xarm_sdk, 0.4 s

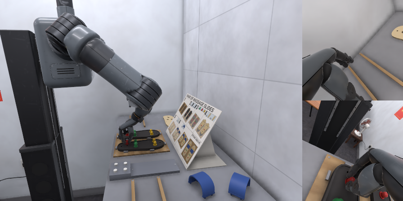R 265 48 52, 0 1 -100, -92 40 0, 7, tips 17 35 124, 24 58 125, 6 58 124, -14 43 56. L 360 404 173, 0 0 -100, -40 -92 0, 96, tips 17 12 122, 29 -106 124, 6 -107 125, -13 -40 67. Base. Camera 174 -812 479, 26 94 -23, 96 -27 -3
right.set_servo_cartesian([265.0, 48.2, 52.0, 179.9, 0.6, -113.4])
right.set_gripper_position(59)
right.move_thumb(16.5, 34.9, 123.5)
right.move_index(24.5, 57.8, 124.8)
right.move_middle(5.6, 58.2, 124.1)
right.move_ring(-13.6, 43.2, 56.1)
left.set_servo_cartesian([359.9, 403.9, 172.5, -179.7, 0.0, -23.4])
left.set_gripper_position(850)
left.move_thumb(17.1, 12.4, 122.1)
left.move_index(29.0, -105.7, 123.6)
left.move_middle(5.6, -106.9, 125.2)
left.move_ring(-13.1, -40.0, 66.7)
base.move(0.0, 0.0, 0.0)

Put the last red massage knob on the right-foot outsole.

right.set_servo_cartesian([264.7, 48.1, 41.4, 179.9, 0.6, -113.4])
right.set_gripper_position(0)
right.move_thumb(18.6, 50.4, 118.5)
right.move_index(23.5, 48.6, 121.6)
right.move_middle(5.6, 51.4, 121.2)
right.move_ring(-13.4, 42.7, 56.3)
left.set_servo_cartesian([359.9, 404.0, 172.5, -179.7, 0.0, -23.4])
left.move_thumb(17.2, 12.5, 122.3)
left.move_index(28.6, -105.9, 123.8)
left.move_middle(5.6, -107.1, 125.1)
left.move_ring(-13.3, -39.9, 66.2)
base.move(0.0, -0.1, 0.0)
